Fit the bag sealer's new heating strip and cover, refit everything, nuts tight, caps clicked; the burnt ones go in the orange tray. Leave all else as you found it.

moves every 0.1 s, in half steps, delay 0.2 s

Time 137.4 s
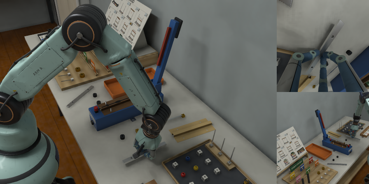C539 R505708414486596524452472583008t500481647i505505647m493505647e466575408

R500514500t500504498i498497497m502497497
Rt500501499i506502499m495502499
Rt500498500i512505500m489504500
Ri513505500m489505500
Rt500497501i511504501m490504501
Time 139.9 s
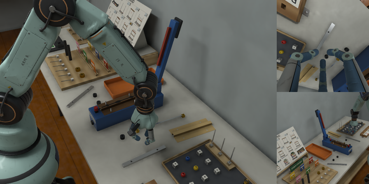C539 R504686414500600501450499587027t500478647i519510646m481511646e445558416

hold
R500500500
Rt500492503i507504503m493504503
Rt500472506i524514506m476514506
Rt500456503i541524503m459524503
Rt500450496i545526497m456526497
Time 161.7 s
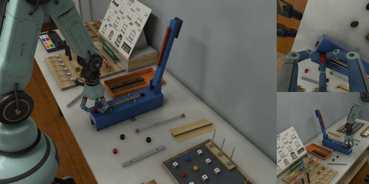C539 R453694460500600500587500550016t500484633i514508633m486508633e427552433

R500500500t500507495i489494491m511493491
Rt500508495m512493491
Rt500507496m511494492
Rt500506496
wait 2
R500496500
R500492500
R500490500t500507496m511494492
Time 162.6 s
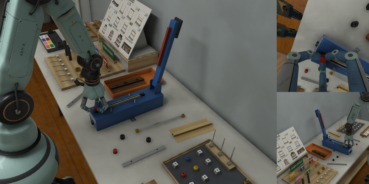C539 R453693460500600500587500550013t500485632i512507632m488507632e427552433

R500488500t500508495i488493491m512493490
R500484500t500509493i487492489m514492488
R500482500t500510493i486492489
R500482500m514492488
R498484499
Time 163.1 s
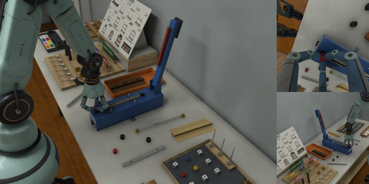C539 R453692460500600500587500550012t500485632i512506632m488506632e425551431

Rt500506495i490495492m510494492
hold
hold
R492488509t500505497i493496495m508496495
R482476522t500504497i494497496m506497495
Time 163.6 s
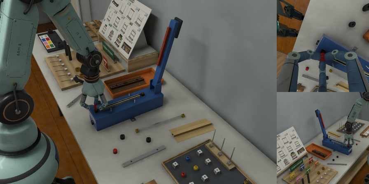C539 R453690459500600500587500550012t500485632i512506632m488506632e424550430

R462476544t500503498i496498497m505498497
R446488565t500502498m504499497
R435504577
R437520578
R445550566t500503498m505498497
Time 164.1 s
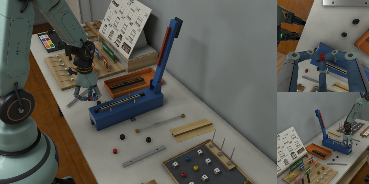C539 R442686473500600500587500550013t500485631i512506631m488506632e419549432

R458578551
R475594533t500503499i496498498
R488594518m504498498
R493578507i497498498
R497556501
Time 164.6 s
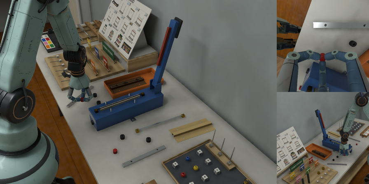C539 R433706485500600499587500550013t500485632i512507632m488506632e425561455

R500540500501500498500
R500528500t500501499i498499499m503499499
R500514500i499500500m501500500
Rt500499500i501501500m499500500
Rt500497501i503502501m497502501
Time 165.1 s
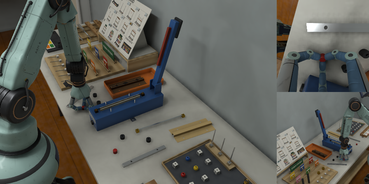C539 R432715485500600500587500550013t500485631i512507631m488506631e429568463

Rt500494501i505502501m495503501
Rt500493501i506504501m494504501
Rt500496501i505503501
hold
Ri501501500m499501500
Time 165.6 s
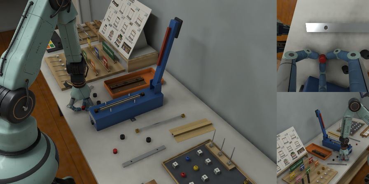C539 R432716485500600500587500550027t500478632i518510632m482510633e429569463

hold
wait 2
R500480500
R500456500
R501432496
R505414489t500499500i501500500
